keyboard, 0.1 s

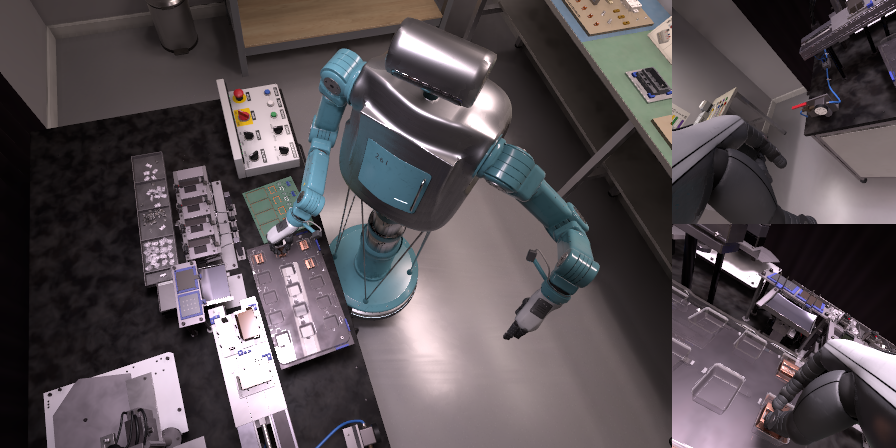R -94 1325 557, 5 98 -20, -97 0 -24, 0, tips 15 38 124, 16 57 125, 7 44 67. L 510 1079 271, 0 100 0, 58 0 82, 39, tips 15 -10 124, 15 -84 125, 6 -44 74. Base. Camera 1634, 5 89 44, 100 -6 0

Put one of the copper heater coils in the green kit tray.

R> r4 middle 0 1 -1
